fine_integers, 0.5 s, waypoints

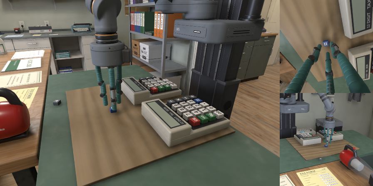R 540 171 50, -1 1 -100, -92 -40 1, 37. Camera 663 676 328, -37 -83 -43, -91 41 0
54026,17087,5046,-26235,17252,196,3699

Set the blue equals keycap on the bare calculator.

54018,17300,3267,-26169,17301,-35,3700
